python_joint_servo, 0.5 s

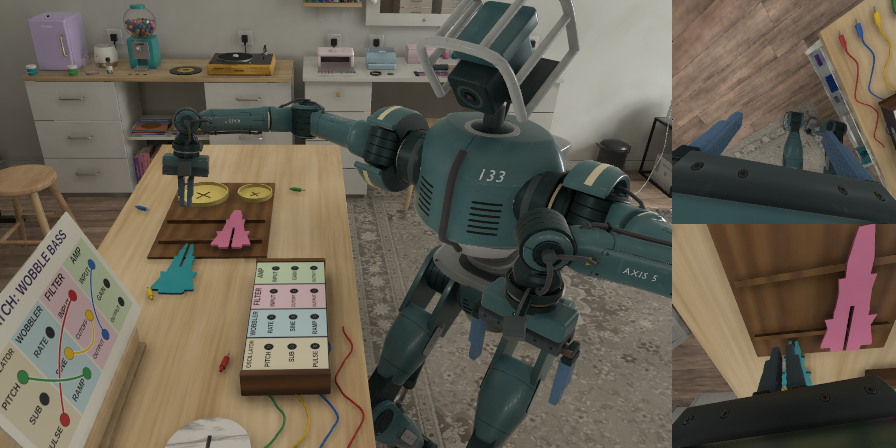R joints 111 105 -106 72 -86 86 97, 280 -690 114, 20 9 -97, -76 64 -10, 7. L joints 109 64 -90 118 105 -101 56, 377 268 234, 0 0 -100, 0 -100 0, 110. Torso joints 296. Base. Camera 979 487 787, -64 -59 -49, -69 73 2
right.servo_j([1.938, 1.833, -1.844, 1.264, -1.496, 1.496, 1.695])
right.gripper.move(0.007)
left.servo_j([1.901, 1.117, -1.574, 2.062, 1.840, -1.760, 0.970])
left.gripper.move(0.110)
torso.move(0.296)
base.move(0.000, 0.000, 0.000)

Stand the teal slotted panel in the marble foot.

right.servo_j([1.900, 1.764, -1.936, 1.356, -1.320, 1.370, 1.929])
right.gripper.move(0.070)
